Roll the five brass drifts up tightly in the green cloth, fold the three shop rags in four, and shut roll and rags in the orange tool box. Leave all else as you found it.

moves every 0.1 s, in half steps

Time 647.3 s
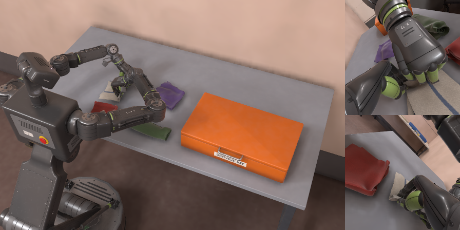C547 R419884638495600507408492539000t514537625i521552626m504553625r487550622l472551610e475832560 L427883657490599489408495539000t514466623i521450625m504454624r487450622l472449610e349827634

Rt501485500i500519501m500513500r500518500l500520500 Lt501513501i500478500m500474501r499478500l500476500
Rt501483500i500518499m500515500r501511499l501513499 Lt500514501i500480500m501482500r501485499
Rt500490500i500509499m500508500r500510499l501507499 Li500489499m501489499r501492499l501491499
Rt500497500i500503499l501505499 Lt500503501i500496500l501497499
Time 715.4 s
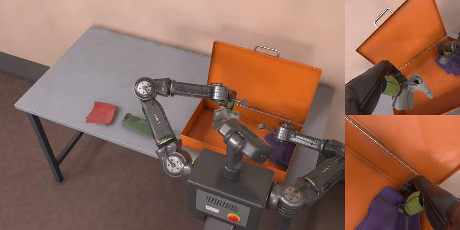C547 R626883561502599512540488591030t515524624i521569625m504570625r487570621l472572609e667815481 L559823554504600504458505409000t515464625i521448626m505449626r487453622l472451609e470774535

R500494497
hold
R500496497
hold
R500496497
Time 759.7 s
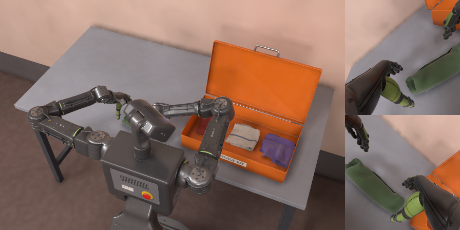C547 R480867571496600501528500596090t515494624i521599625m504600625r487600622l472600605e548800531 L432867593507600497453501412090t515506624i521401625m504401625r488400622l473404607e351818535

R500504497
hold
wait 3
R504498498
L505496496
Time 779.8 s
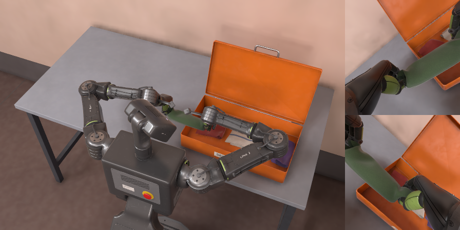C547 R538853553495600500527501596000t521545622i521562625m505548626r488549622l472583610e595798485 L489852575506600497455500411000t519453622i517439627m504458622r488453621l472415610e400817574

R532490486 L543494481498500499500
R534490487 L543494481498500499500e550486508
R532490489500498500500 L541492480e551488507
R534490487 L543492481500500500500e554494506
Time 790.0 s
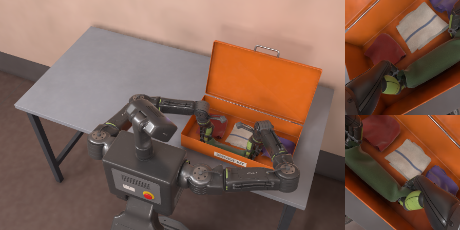C547 R583882530475586455521550584000t521545622i521562625m505548626r488549622l472583610e602813457 L535881553486587452460451422000t519453622i517439627m504458622r488453621l472415610e455832568

hold
hold
hold
hold
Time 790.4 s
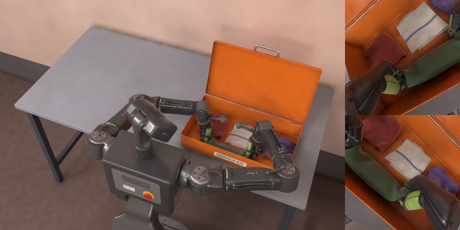C547 R583882530475586455521550584000t521545622i521562625m505548626r488549622l472583610e602813457 L535881553486587452461451422000t519453622i517439627m504458622r488453621l472415610e455832568

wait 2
R492492501 L501496496
R492494501 L501498496
R492496501 L500502493
R491498499 L500504493
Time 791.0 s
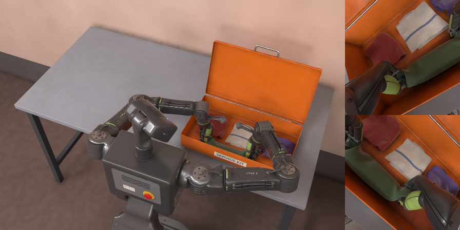C547 R583882530475586455521550584000t521545622i521562625m505548626r488549622l472583610e602814457 L535882552486587453460451422000t519453622i517439627m504458622r488453621l472415610e455832568

R491498496 L500502490
R489498495 L498500489
R489498495 L499502487e506494499
R490498493e500494497 L499502487e506494499
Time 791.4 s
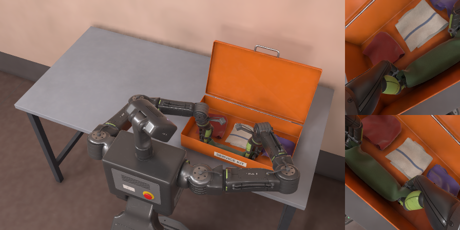C547 R583883529475586456521549584000t521545621i521562625m505548626r488549622l472583610e602814456 L534883552486587453460451422000t519453622i517439627m504458622r488453621l472415610e455832568

R490496493 L498500489e507500497
R489496495 L498500489
hold
hold
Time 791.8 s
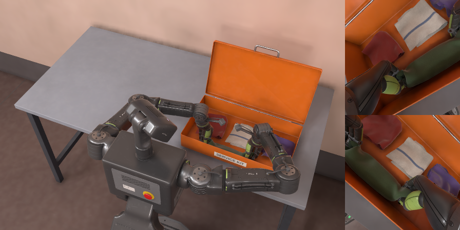C547 R582883528475586456521549585000t521545621i521562625m505548626r488549622l472583610e602813455 L534883551486587453460451422000t519453622i517439627m504458622r488453621l472415610e454832568

hold
hold
R493494500t498523487i499484494m500492495r500502500l500499500 L502498494t501476486i502524490m501501499r499497501l500501500
R493494500503500500500t496504497i500496498m499507499r500509500l500498500 L501498496501502498500t498497497i503508496m500487503r499491501l500502500
R494494501t494480502i500510500m499521500r499524501l500497500 L501496496t497522502i503491499m499474504r499474501l500504500
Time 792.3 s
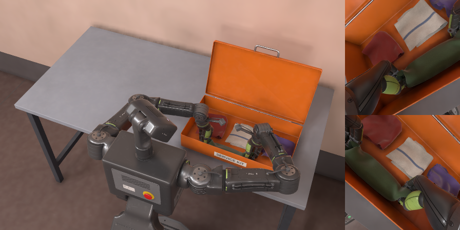C547 R582883528475587457521549585000t521546621i520563625m505549625r488552622l472582610e602813455 L534883550486587453460452422000t520452621i516439626m504456622r487450622l472416610e454832568

R494492501504500498500t494471503i501515501m499524501r500526500 L501494498504500498500t495531503i504485500m499472504r499473500l500504499
R496492502t495469503i501515501m500520499 L503494500t495535503i503483500m500476502r500484500
R498492503506498499500i501513501m500513500 L503494500504500498500t498518501i504486499m501485500r501494499
R498494506t500495500i502510500m500506499 L502496501t500505500i503489499m500493500r501496499
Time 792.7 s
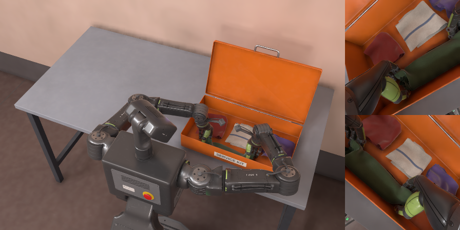C547 R583883528476588459522546586046t514515624i520576625m504575625r488577622l472580610e602813454 L534882551487589455460454421042t515482624i520424625m504425625r487426622l472420609e454832568

R497494505503500500500 L501496498502502497500t500503500i504492499m500497500
R498494503504500498500t501502500 L498496499504502498500t501503500r500497500
R499494502t500502500 L497496500504500498500i502497500
R499494502504500498500t500501500i501500500 L499496502504500498500i500499501
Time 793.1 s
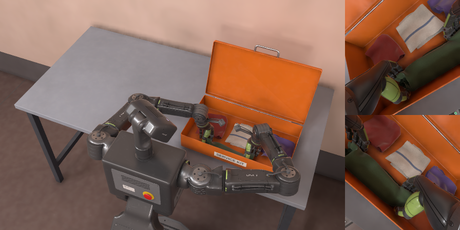C547 R583882529477589461522544587049t515516624i522583625m504577625r488578622l472580610e602813454 L534882551488590457459457420048t515483624i523417624m504422625r487422621l472420609e454831569

R499494502504500498500i500498500 L498496503t500500501i498500501r500503500l500503500
R500494500504500498500t500502500i499500500r500497500l500497499 L496496502503500500500t500492500i498505501m500502500
R500496500504500498500t500510499i499495500m500498500 L496496502504500498500t501483498i498509500m500504500
R500496500t501517497i499492499m500496499l500497500 L499496502504500498500t502478495i499512499m500506499r500502500
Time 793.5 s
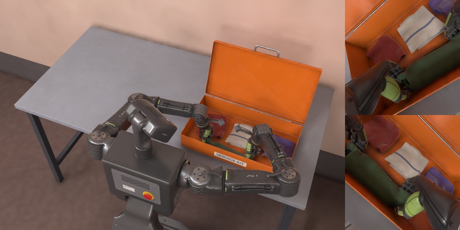C547 R583882530478590463522542588047t515517624i521582625m504577625r488576622l472578609e602813453 L534881552489591459458458419044t515480624i522419625m504423625r487425622l472423609e454831569

R499496502503500500500t501518496i500490499m500495499r500498500l500498500 L499494502504500498500t500507500i500502500m500498500r500497500l500497500
R499494502504500498500t501509499m500495500r500496500l500496500 L499494502r500497500
R499494502504500498500t500500501r500495500l500495500 L497496500503500500500i500496501
Rt499496502i500499501m500497501r500495500l500495500 L497496500m500499500
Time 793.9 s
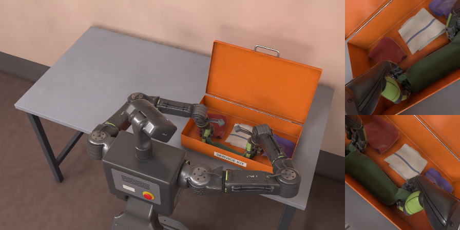C547 R583881530479591465523539589024t516533622i521572624m504571624r488571622l472574609e602814452 L535881553490592462458461418044t515482624i521423625m504423625r487422621l472420609e454830569

Rr500496500l500496500 L497498500501500498500
R498498499t500497501r500497500l500497500
Rm500498500r500497500l500497500
hold
Rr500498500
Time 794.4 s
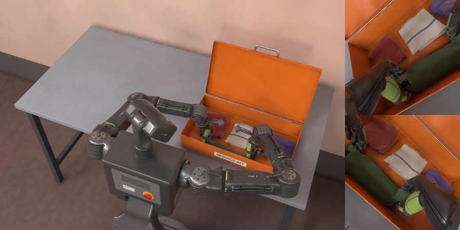C547 R583881530479592466523539589026t515529624i521571625m504568625r488566622l472568609e602814452 L535881553490592462458462418046t515484624i521422626m504423625r487422621l472420609e453830569

R496498499t500499500l501499500 L496498499
hold
L496498499
R496498499 L496498499
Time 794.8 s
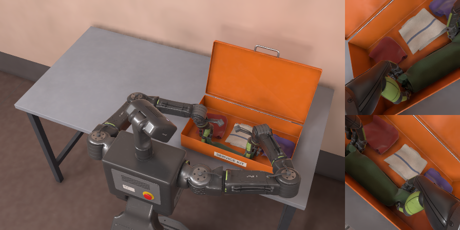C547 R583881530479592466523539589027t515528624i521571625m504568625r488565622l473567609e602814452 L534881553490592462458462418046t515484624i521422626m504423625r487422621l472420609e453830569

hold
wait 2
R500496497t500498500i500501500m500501500r500501500l500501500 L496496499
R501494498t500493501i500504500m500506501r500507500l499507501 L493496503
R504494498t500488501i500507500m500511501r500511500l500513500 L492496504
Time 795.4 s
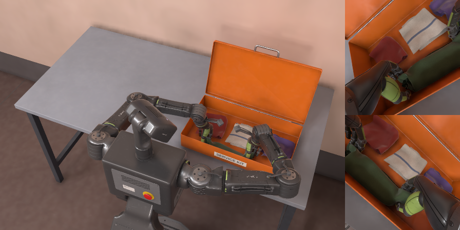C547 R583881530479591466523539589031t515525624i521573625m504569625r488567622l473569609e602814452 L534881553490592462458462418046t515484624i521422626m504423625r487422621l472420609e452830569

R507494497t500488500i500508500m500511500r500514500l500514500 L489494505
R507494497t500492500i500505500 L488494504
R507492497 L488494504
R507492497 L488496506
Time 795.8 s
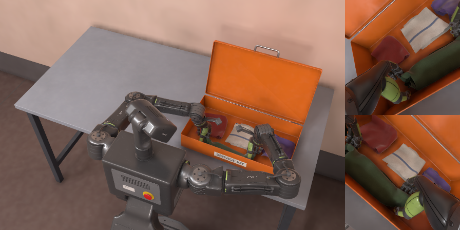C547 R585880530479592466523539589051t515514624i521580625m504580625r488580622l472583609e602814451 L532880554490592462458462418046t515484624i521422626m504423625r487422621l472420609e450830570

R508494496 L488496506
R505494496 L489496505
R504494498 L490496503
R504496498 L492496501
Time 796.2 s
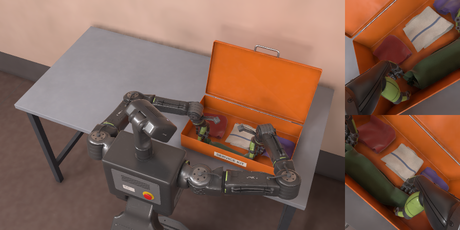C547 R587879530479592466523539589052t515513625i521580625m504580625r488581622l472583609e602814450 L530880556490592462458462418046t515484624i521422626m504423625r487422621l472420609e448830571

L494496501
R500496497
hold
hold
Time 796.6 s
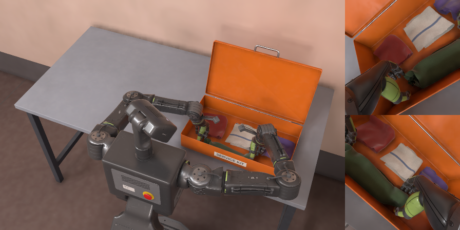C547 R588879529479591466523539589052t515513625i521580625m504580625r488581622l472583609e602814450 L529879556490592462458462418046t515484624i521422626m504423625r487422621l472420609e448830571

hold
R499484502 L498484503
R501466506 L498466506
R505448511 L498448513
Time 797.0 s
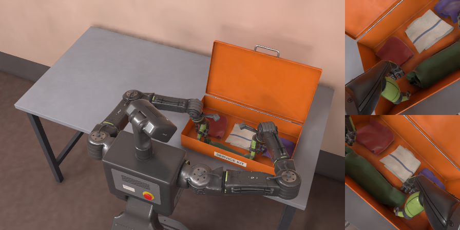C547 R588875530479591466523539589052t515513625i521580625m504580625r488581622l472583609e602813450 L530875557491592462458462418046t515484624i521422626m504423625r487422621l472420609e448828572

R508436513501500498500 L499436519
R511430515509502494500 L498428520510498497500
R515428518519504491500 L495426521519496494500e494452505
R517430517522506489500 L491426523522496489500e490452508
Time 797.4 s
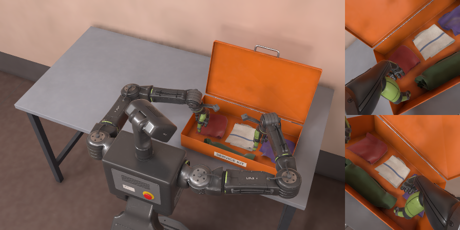C547 R592860534482595475526529592052t515513625i521580625m504580625r488581622l472583609e601811449 L529860562494595470458471414046t515484624i521422626m504423625r487422621l472420609e448820573

R519434518522506486500 L488432524522498489500e484454506
R517442517519506487500 L482450522520498492500e485468504
R514450515517506490500e497492490 L478466521516496494500e480482508
R515456513516504492500 L471474521515498496500e473488508
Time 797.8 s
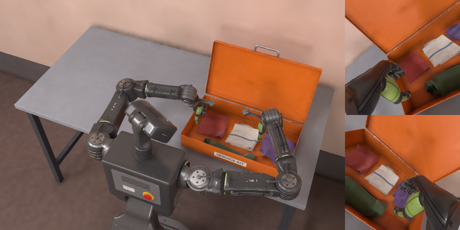C547 R596849539490599489532514594052t515513625i521580625m504580625r488581622l472583609e601810447 L526850568500599484459486410046t515484624i521422626m504423625r487422621l472420609e443813574

R515458513514502490500 L462478522512498496500e464488509
R515462510513502492500 L454484524512498496500e457488509
R513460509513504492500 L447482526512498496500
R514464508513504492500 L438484529512498496500
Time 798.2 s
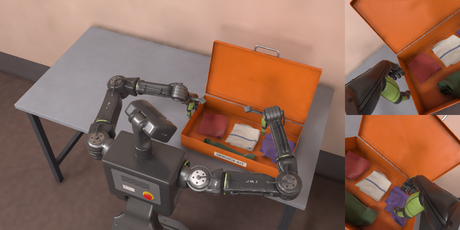C547 R600841542496600499535502594052t515513625i521580625m504580625r488581622l472583609e601809446 L516847574503600494460496409046t515484624i521422626m504423625r487422621l472420609e433810576

R513468506513502492500 L430486529511498498500
R513472506511502491500 L425488530511498498500
R511476505511504491500 L423490534510496497500
R510482502512504494500 L425494530510498497500
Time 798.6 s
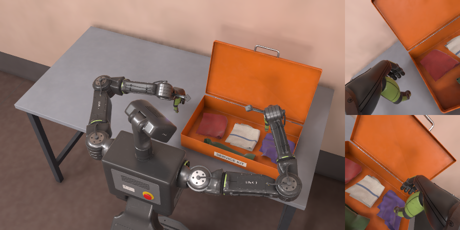C547 R603836543502600508537492593052t515513625i521580625m504580625r488581622l472583609e601809444 L500845581506600502462504408046t515484624i521422626m504423625r487422621l472420609e417811577

R509488501509502494500 L433496526510498497500
R506492499508502496500 L447498519507498497500e445498491
R503494500505502496500 L462498512
L478496507502500501500
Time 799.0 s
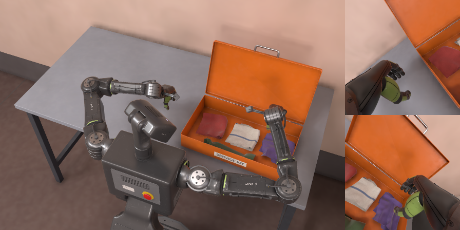C547 R605834544506599513538486592052t515513625i521580625m504580625r488581622l472583609e600810442 L490844585507600506463508408046t515484624i521422626m504423625r487422621l472420609e404811575

hold
hold
hold
B500499500
